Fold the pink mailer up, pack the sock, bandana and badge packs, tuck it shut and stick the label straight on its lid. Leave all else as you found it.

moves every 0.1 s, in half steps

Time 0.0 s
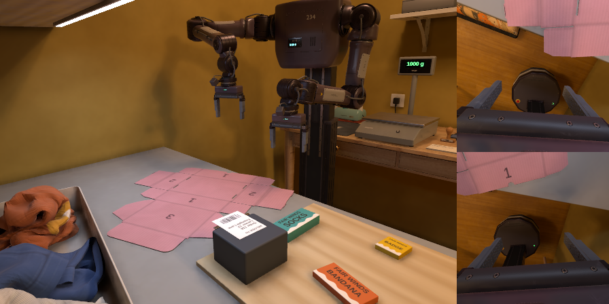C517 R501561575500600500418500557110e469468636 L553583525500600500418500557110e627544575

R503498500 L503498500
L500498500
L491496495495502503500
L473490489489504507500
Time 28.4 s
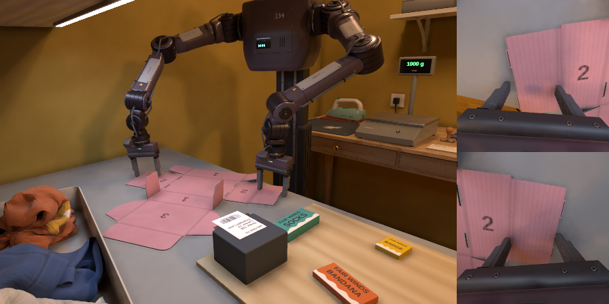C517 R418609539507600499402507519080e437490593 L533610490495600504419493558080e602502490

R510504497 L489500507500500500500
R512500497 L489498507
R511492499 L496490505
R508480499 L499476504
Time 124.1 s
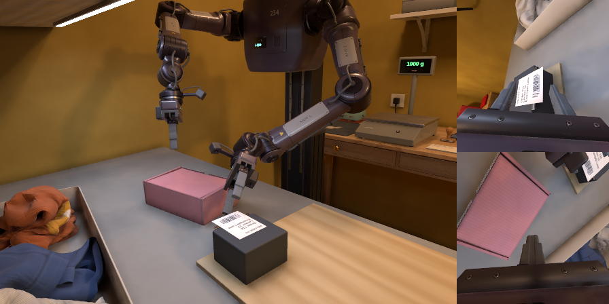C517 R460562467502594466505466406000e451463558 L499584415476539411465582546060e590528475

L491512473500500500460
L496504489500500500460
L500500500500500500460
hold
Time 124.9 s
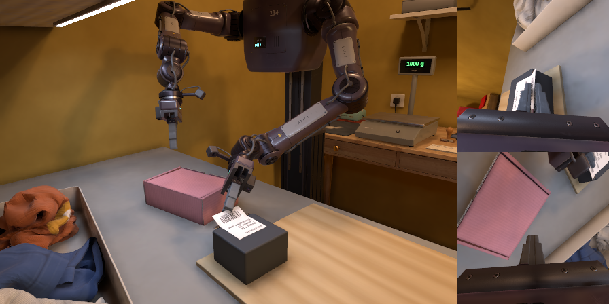C517 R460562467502594466505466406000e451463558 L498585414475539412465582546001e588528475

hold
hold
hold
L507496501
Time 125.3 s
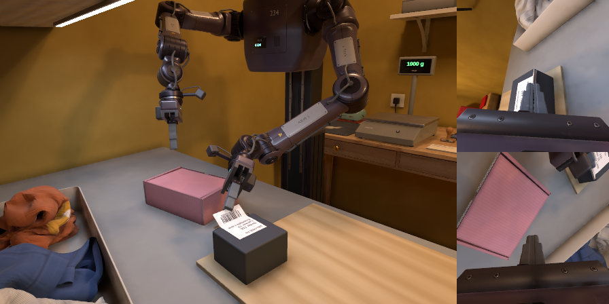C517 R460562467502594466505466406000e452463558 L498584413475539411465582546000e588528475

L509488507
L510480516
L514474524
L509450530
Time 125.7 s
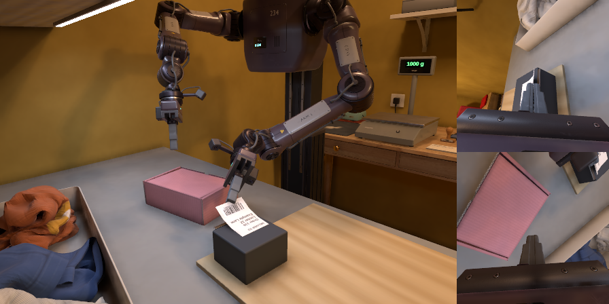C517 R460562467502594466505466406000e451463558 L500580416475540412465582546000e591527474

L505434535498502499500
L492438552498518499500
L477454571500536500500e540476478
L461474587499552502500e549472480
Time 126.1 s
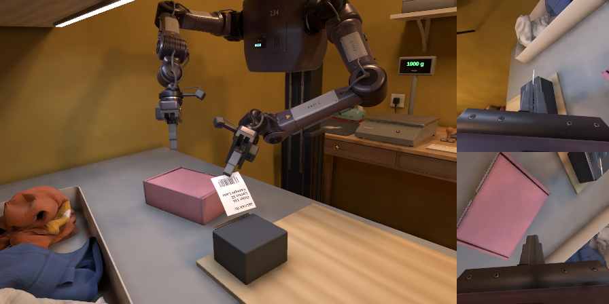C517 R460562467502594466505466406000e451463558 L496568429459539418475582552000e598523470

L450488601499564502500e551472484
L447498611500570500500e545470485
L447500614500570500500e534468483
L449500612500570500500e519470482
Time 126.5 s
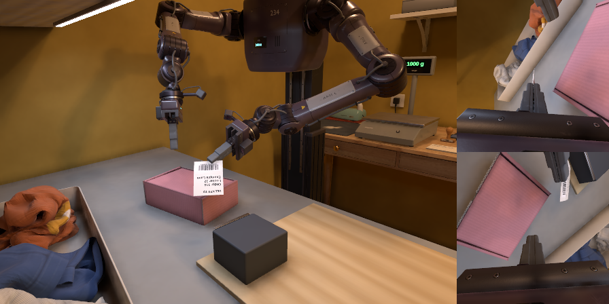C517 R460562467502594466505466406000e451463558 L485567453423539449504582557000e608516466

L450502614500572500500e508472481
L453502613500572500500
L456504606501566498500
L460524573501548498500
